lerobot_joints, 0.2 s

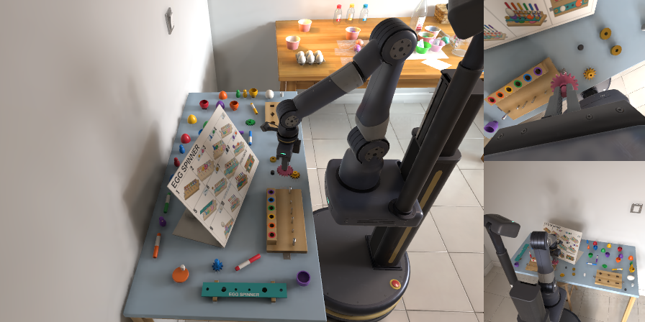R joints -11 7 114 -1 58 24, 342 50 132, 0 -1 -100, -23 -97 1, 11. Torso joints 417. Base. Camera 407 874 957, 8 -71 -70, -100 -6 -5
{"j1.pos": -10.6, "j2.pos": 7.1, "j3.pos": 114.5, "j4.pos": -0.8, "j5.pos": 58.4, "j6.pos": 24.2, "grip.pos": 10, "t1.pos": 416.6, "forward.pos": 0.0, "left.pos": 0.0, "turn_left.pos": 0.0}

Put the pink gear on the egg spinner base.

{"j1.pos": -20.8, "j2.pos": 8.3, "j3.pos": 115.0, "j4.pos": 0.0, "j5.pos": 56.9, "j6.pos": 31.5, "grip.pos": 0, "t1.pos": 416.6, "forward.pos": 0.1, "left.pos": -0.1, "turn_left.pos": 0.0}
